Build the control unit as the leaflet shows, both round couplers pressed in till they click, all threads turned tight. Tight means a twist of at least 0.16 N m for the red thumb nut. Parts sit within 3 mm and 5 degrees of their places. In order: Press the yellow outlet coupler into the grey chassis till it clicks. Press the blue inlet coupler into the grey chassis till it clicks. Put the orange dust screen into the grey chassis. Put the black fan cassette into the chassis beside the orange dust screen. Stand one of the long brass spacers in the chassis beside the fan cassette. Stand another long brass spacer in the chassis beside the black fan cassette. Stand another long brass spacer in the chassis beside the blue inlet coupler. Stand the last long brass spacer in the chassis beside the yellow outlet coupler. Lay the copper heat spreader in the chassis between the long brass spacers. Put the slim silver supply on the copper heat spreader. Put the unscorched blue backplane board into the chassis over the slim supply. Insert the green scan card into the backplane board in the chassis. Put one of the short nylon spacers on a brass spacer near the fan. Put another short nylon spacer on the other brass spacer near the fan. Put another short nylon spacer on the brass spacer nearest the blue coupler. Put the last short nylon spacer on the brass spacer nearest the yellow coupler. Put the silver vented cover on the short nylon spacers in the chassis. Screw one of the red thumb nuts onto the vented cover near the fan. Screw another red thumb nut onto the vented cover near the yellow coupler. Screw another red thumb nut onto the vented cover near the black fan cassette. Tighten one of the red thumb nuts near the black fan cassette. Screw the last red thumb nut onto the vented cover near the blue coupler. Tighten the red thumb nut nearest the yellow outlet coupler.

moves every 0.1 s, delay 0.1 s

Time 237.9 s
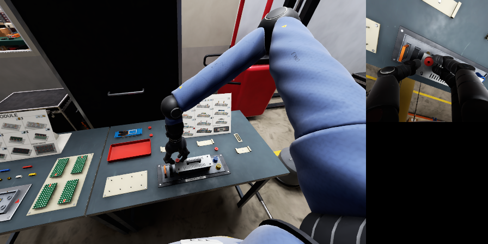C544 R485665350500600500581500559026t500475676i515524678m485524678e570517377 E488543

R500503498500450500500i500495500m500495500e497496499
R500503498500451499500t500506500i500495500m500495500
R500501498500452499500t500506500i500500499m500495500
R500500498499467500500t500506500i500501500m500495500
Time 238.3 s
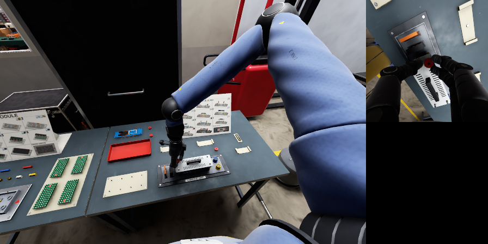C544 R486666350500600501521499598017t500480677i515519678m485519678e567515377 E488543

R499498498500502500500t500503500m500500499e505500500
R498499499500533500500t500504498i500494499m500496498e504505501
R497499499500547500500t500509495i500491497m500491496
R498499499500550500500t500513493i500488496m500487495
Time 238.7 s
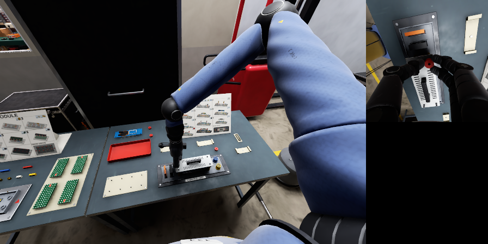C544 R486666350500600500515499599013t500484677i515519678m485519678e567515377 E488543

R498499499501550500500i500490497m500488496e509510502
R499499499501550500500t500512495
R499498499501551500500e507508501
R499498499500551500500
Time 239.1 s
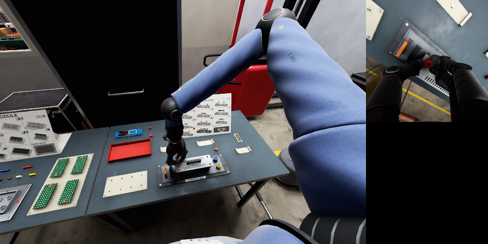C544 R485667350500600501577499564010t500485676i515517678m485516678e570519377 E488543

R500499499500550500500e509509501
R500499499500550500500
R500499499501550500500
R500499498501550500500e508509501
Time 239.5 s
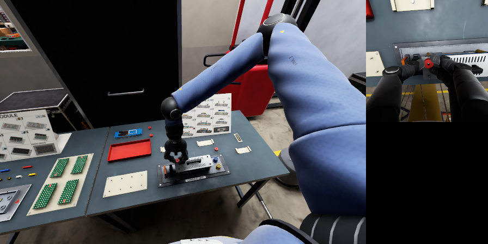C544 R485667351500600500600500495010t500484676i515517678m485516678e572522377 E488543

R501499498500550500500
R501499498500550500500e507509500
R501499498500551500500
R501499497500550500500
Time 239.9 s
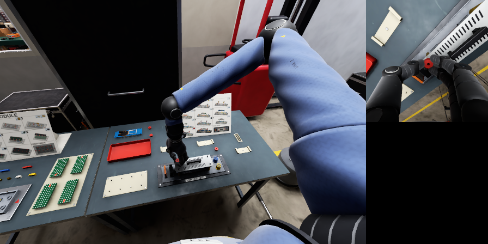C544 R485666352500600501571500430010t500483677i515516678m485515677e574526378 E488543

R501499497500550500500e507509500
R501499497500551500500i500493497m500492497
R501499496500550500500
R501499496500550500500e506509500
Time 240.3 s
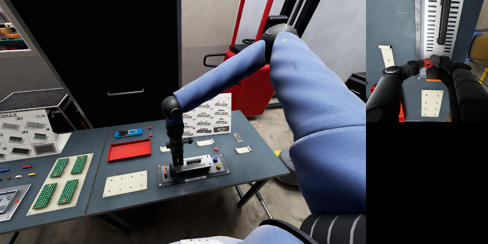C544 R486666352500600501506501400010t500483677i515516678m485515677e577529378 E488543

R501499496500550500500e505507500
R500499496500550500500e506509500
R500499496500551500500e507511500
R500499495500550500500e507510500
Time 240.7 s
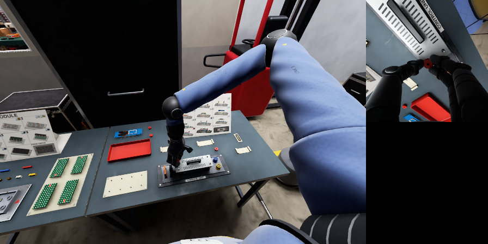C544 R486667352500600501438501422010t500483677i515515677m485515677e578532378 E488543

R500499495500549500500e506509500
R499499495500548500500e506509500
R499499495500548500500t500515494i500494498e506509500
R499499495500548500500e506509500
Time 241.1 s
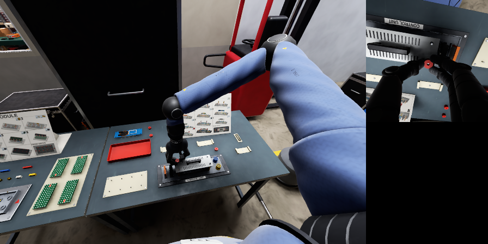C544 R486667351500600501402500482010t500483677i515516677m485515677e580536378 E488543

R498499495500548500500e504509500
R498499495500548500500e505509500
R497499496500548500500e505509500
R497499496500547500500e505509500
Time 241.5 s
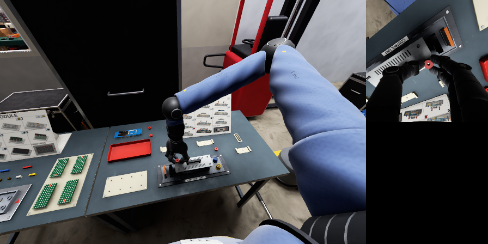C544 R486667351501600501413500550010t500484676i515516678m485516678e580539378 E488543

R497499496500541500500e505508500
R498499497500523500500e503506499
hold
hold
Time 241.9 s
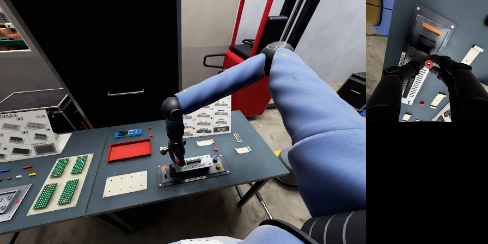C544 R486666350501600500453500588010t500485676i515517678m485517678e581540378 E488543

Rt500512494i500491496m500489496
R498499498t500508497i500494498m500493498
R497499498t500502500i500499500m500498500
R497498498500493500500t500499500i500501500m500501500
R497496498500477500500t500498500i500503500m500503500
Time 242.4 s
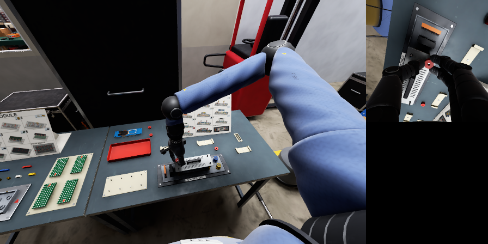C544 R486666350501600500453500588011t500484677i515517678m485517678e581540378 E488543

R497495499500462500500t500497500i500504500m500504500e502494499
R498494499500453500500t500494499i500505500m500505499e504490499
R499494499500450500500t500493499m500505499e504490499
R500495500500450500500m500503500e502491498
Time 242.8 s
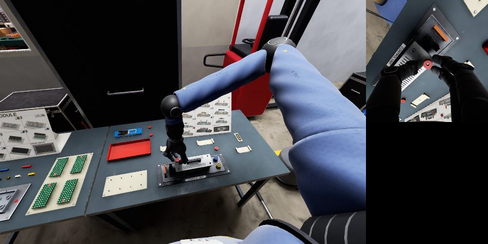C544 R486664350500600501418500557020t500479677i515521678m485521678e580537378 E488543

R500498500499451500500t500498500e501494498
R500499500499451499500
R499498500500452500500m500499500
R499499499500452500500e500495499
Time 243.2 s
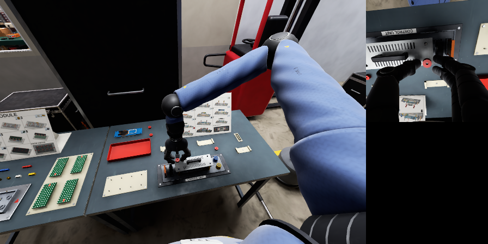C544 R486663351500600500401500489027t500475676i515523678m485524678e580534378 E488543

R499498499500451500500
R498498499500450499500
R498499499500450499500e498494500
R498499500500450500500
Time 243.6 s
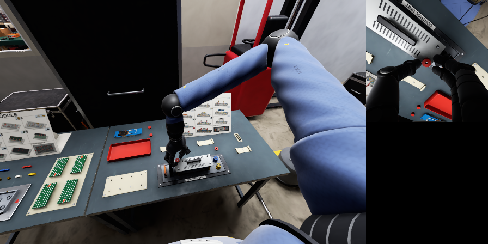C544 R486663351501600500439501421027t500475676i515524678m485524678e578531378 E488543

R499499499500450500500e501492499
R499499499500450500500
R498499499500450500500e498493499
R498499499500449499500
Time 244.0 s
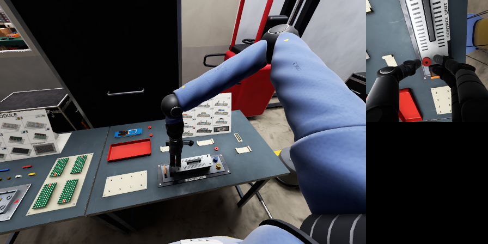C544 R485664351500600500508500400027t500475676i515524678m485523678e577527378 E488543

R498498498500450499500
R498499498500450500500e500493499
R499499498499450500500
R499498498500450500500
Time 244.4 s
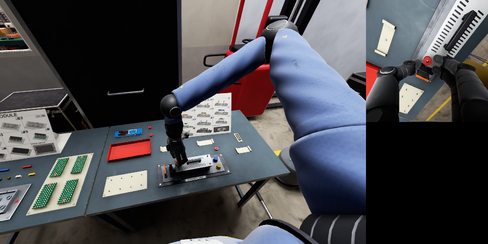C544 R485664351500600501566500425027t500475676i515524678m485523678e575525378 E488543

R499498498500450500500e498493498
R499499498500449500500
R499499498500450500500e497493498
R499499498500450500500
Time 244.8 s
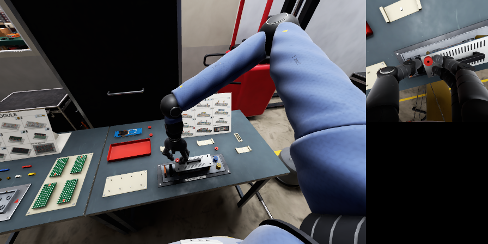C544 R485663351500600501599500489027t500475676i515524678m485523678e573521377 E488543

R500499498500450500500
R500501498499450499500e497493499
R500502498500449499500i500499500
R499503498500450500500t500504500i500495500m500495500
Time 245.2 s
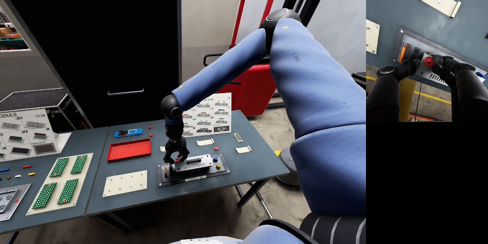C544 R485664350500600500581500558027t500475676i515524678m485523678e571518377 E488543

R500503498500450500500e500497500
R501502499500451500500t500504500i500495500m500495500
R500501498500453500500t500504500i500495500m500501500e498494499
R500500498499464499500t500504500i500495500
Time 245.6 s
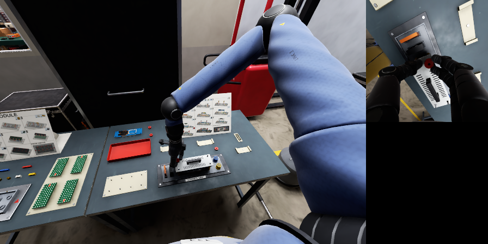C544 R485666350500600501522499597019t500478676i515519678m485519678e569516377 E488543

R498499498500498500500t500504500i500500499
R498499499500530500500t500504500i500500499
R499499499500546500500t500504501e507509501
R499499499500550500500t500499500
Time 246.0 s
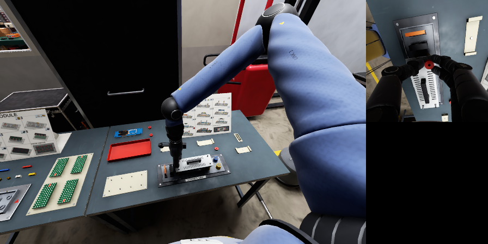C544 R485666350500600500513500599015t500483676i515518678m485522678e569516377 E488543

R498499499501551500500t500503498i500496499m500496499
R498499500501551500500t500508496i500492498m500492498e507510502
R499499500500550500500t500513494i500489496m500489496
R500499499500550500500t500512495m500491497e508509501
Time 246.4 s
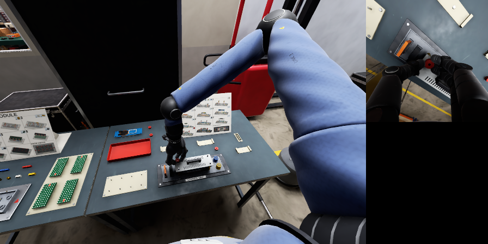C544 R485666350500600500576500565012t500484676i515518678m485520678e570519377 E488543

R500499498501550500500t500512495i500490496
R500499498501551500500i500490497
R500499498500551500500e509510501
R500499497500551500500
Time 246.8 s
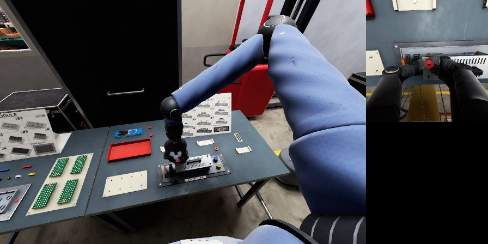C544 R485666351500600501599500489011t500485676i515517677m485518677e574524377 E488543

R500499497500550500500e505509500
R500499497500551500500
R500499496500550500500
R500499496500550500500e508510501
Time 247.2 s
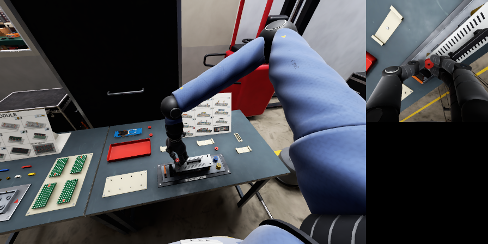C544 R485665352500600501573500431011t500484676i515516678m485518677e575526377 E488543

R500499496500550500500e505508500
R500499496500551500500e506509500
R499499495500551500500e509510501
R499499495500550500500e508510501
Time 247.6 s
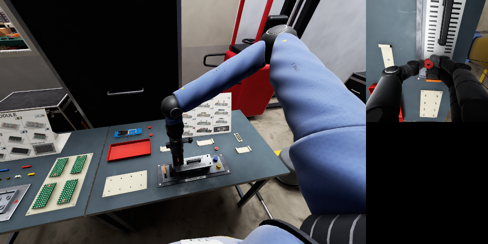C544 R486665352500600501508501400011t500483676i515515677m485517677e577529378 E488543

R499499496500550500500i500493497m500496498e506510500
R499499496500550500500e508510500
R499499495500551501500e507510499
R498499495500550501500e506509499
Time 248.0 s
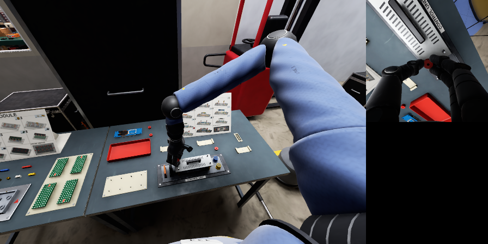C544 R486666352501600500440501420011t500483676i515515677m485517677e578533378 E488543

R498499495500549500500
R498499495500548500500
R497499496500548501500e505510499
R497499496500548501500e504508499
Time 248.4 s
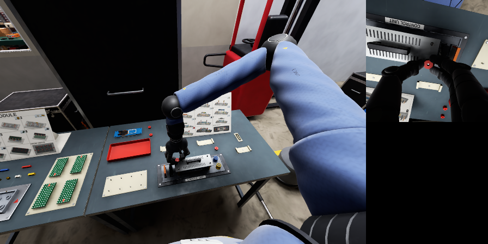C544 R486665351501600500402501480011t500483676i515514677m485517677e580536378 E488543

R497499496500548500500e503509500
R497499496500548500500t500515494m500495499e503510500
R497499496501547501500e504509499
R497499497501547501500e504508499
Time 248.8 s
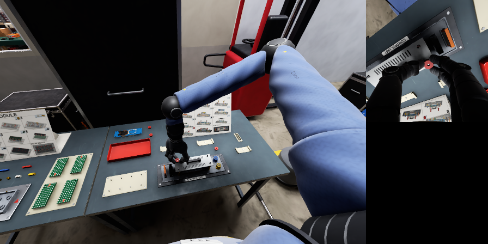C544 R486666351501600500412501548010t500484676i515515677m485518677e580539378 E488543

R496499497500542501500
R497499498500525500500
R497499498500509500500
hold
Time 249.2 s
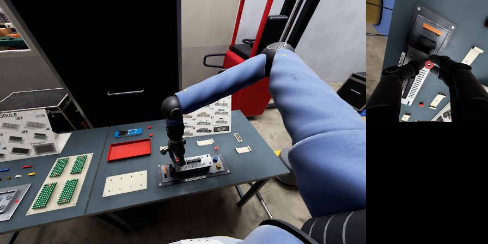C544 R486666350500600500451500587010t500485676i515516677m485519678e581541378 E488543

hold
R499499499500500500500
hold
hold
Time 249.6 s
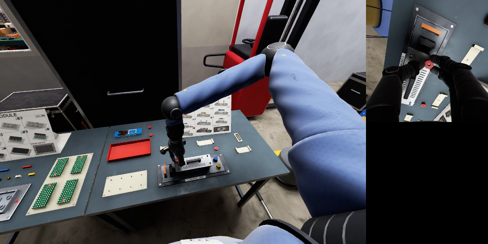C544 R486666350500600500453500588010t500485676i515516677m485519678e581541378 E488543

hold
R499499499500500500500
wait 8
Rt500507498i500496499m500496499
R498499499500498500500t500500499i500499500m500499500
R498498499500489500500t500499500i500501500m500502500
R498496499500473500500t500498500i500503500m500503500
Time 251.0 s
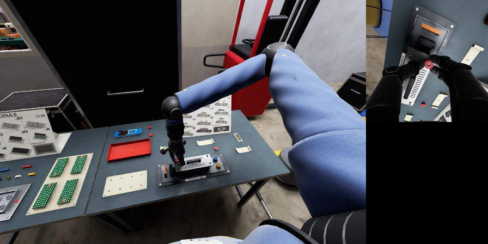C544 R486666350500600500452500588012t500484676i515516678m485519678e581541378 E488543

R499494499500460500500t500497500i500504500m500504500e503491499
R499493500500454500500t500494500i500505500m500505500e501489498
R499494500500451500500t500494500i500504500m500505500e501490498
R500497499500450499500i500503500m500501500e501496499
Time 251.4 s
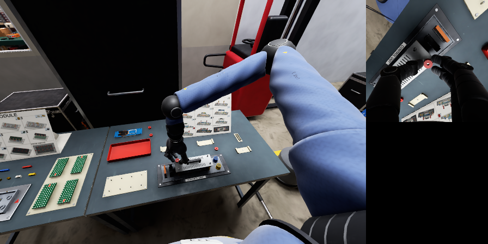C544 R486664351500600501416500554020t500479676i515520678m485523678e581538378 E488543

R500497500500451500500m500499500e503493499
R499499500499452500500m500498500
R499498500500452500500
R499499499500451499500e500496500
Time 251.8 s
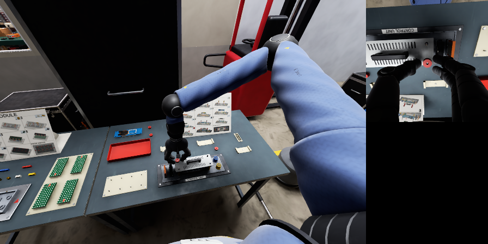C544 R486664351500600500401500485026t500475676i515523678m485524678e581535378 E488543

R499499499500451499500
R498499500500450499500e499493500
R498499499500450500500
R498498499500449500500e499492499
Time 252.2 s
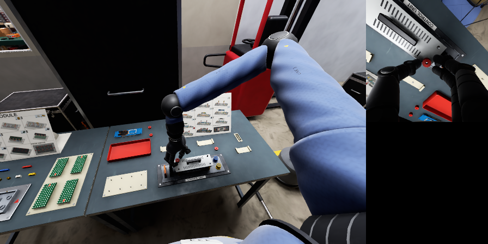C544 R486664351500600500435501424026t500475676i515523678m485524678e579533378 E488543

R499499499500450500500
R499499499500450500500e500493499
R499499498500450499500
R498498498500450499500
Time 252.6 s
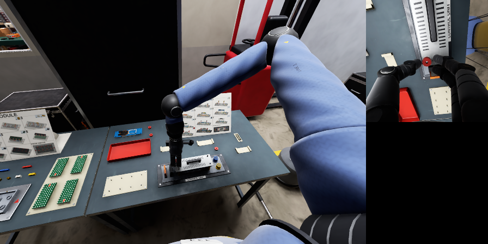C544 R486664351500600501503501400026t500475676i515523678m485524678e578530378 E488543

R498499499500449500500e498493498
R498499499499450500500
R499498498499450500500
R499498498500449500500e499494499
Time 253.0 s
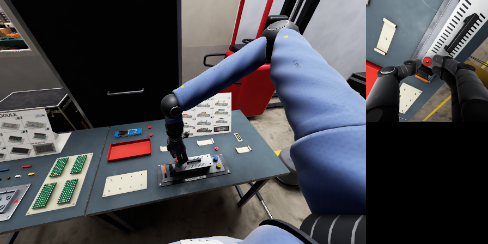C544 R485663351500600500569500427026t500475676i515523678m485524678e576525378 E488543

R499499498500450500500
R498499498500450500500e497493499
R499499498500449500500
R500499498500450500500
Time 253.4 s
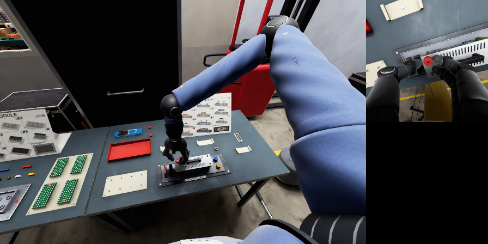C544 R485663351500600500600500492026t500475676i515523678m485524678e574523377 E488543

R500499498500450500500e497493498
R500501498500449500500
R499502498500449500500t500502500i500498500m500498500
R500503498500450499500t500505500i500496500m500495500e497497500
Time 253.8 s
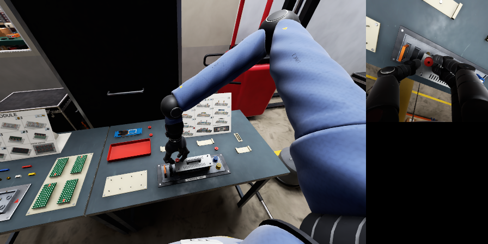C544 R485664350500600501579500561026t500475676i515523678m485524678e572519377 E488543

R500503498500450499500i500496500
R500503498499451500500t500505500i500496500m500495500e498495499
R500501498499453500500t500505500i500495500m500501500
R500499499500471500500t500505500i500501500m500501500
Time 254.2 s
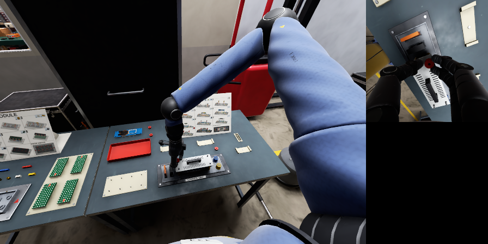C544 R486666350500600500518500598017t500480676i515520678m485520678e570517377 E488543

R499499499500506500500t500505500
R498499499500534500500t500501499i500498499m500498499
R498499499501547500500t500505497i500493498m500493498e505508501
R498499500501550500500t500510495i500489497m500489497
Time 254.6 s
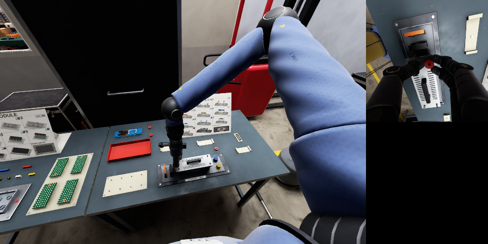C544 R486666350500600500516500599014t500484677i515520678m485521678e570518377 E488543

R498499499500550500500t500513495i500489497m500489497
R498498499500551500500e509510502
R499498499501551500500
R499499499501550500500e506508501
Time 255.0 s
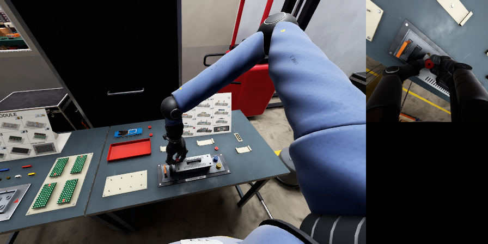C544 R485666351500600500583500556011t500485676i515517678m485518678e572522377 E488543

R499499499500550500500
R500499498500550500500
R500499498500550500500e508509501
R500499498500550500500
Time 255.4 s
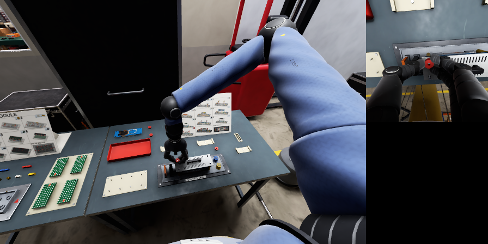C544 R485666351500600500600500495010t500484676i515517678m485517678e574525378 E488543

R500499497500551500500
R501499497501551500500e507509500
R501499497501551500500
R500499497500550500500
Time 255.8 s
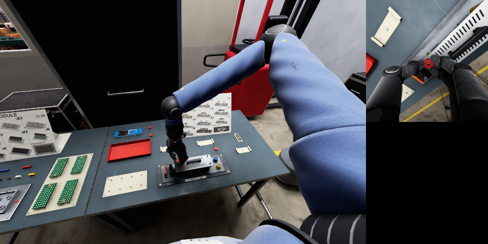C544 R485666352500600501571500429010t500484677i515516678m485517678e576529378 E488543

R500499496500550500500e506509500
R500499496500551500500e505507500
R500499496500550500500e505508500
R500499496500550500500t500514494i500493497m500494497e507510500
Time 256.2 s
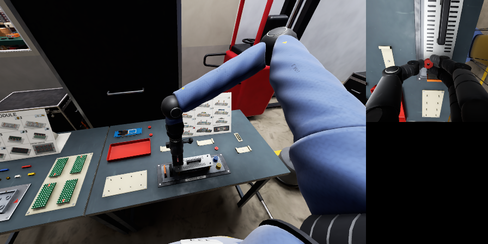C544 R486665352500600501505501400010t500483677i515515678m485516677e577531378 E488543

R500499496500550500500e507510500
R499499495500550500500e506511500
R499499495500550501500e508508500
R499499495500549501500
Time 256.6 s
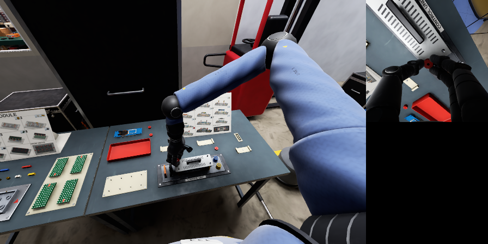C544 R486666352501600501430501428011t500483677i515515677m485516677e580535378 E488543

R499499495500549500500
R498499495500548500500e506510500
R498499495500548500500e506508500
R498499495500548501500e506507499
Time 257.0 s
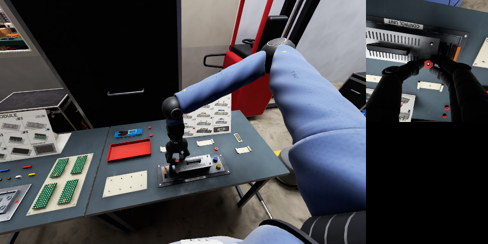C544 R486667351501600501401501483010t500483677i515515677m485516677e580538378 E488543

R497499496500548501500e505508499
R497499496500548500500e505508500
R497499496500548500500e505509500
R497499496500547500500e503501500
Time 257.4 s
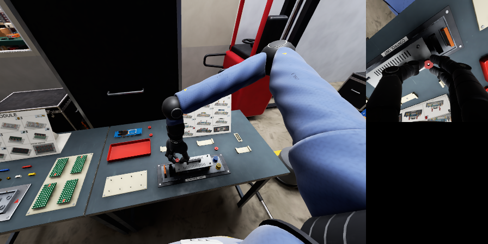C544 R486666351500600500414500551010t500484676i515515677m485517677e581540378 E488543

R497499497500538500500e498486500
R497499497501521500500
R497499498501507500500
hold
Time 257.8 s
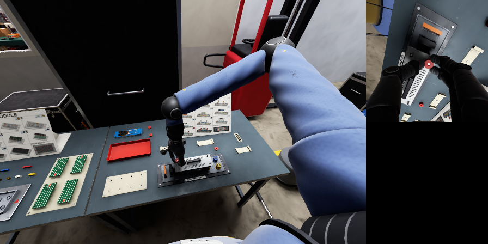C544 R486666350501600501452500588010t500484676i515516677m485518677e579537378 E488543

hold
R499499499500500500500
hold
R499499499
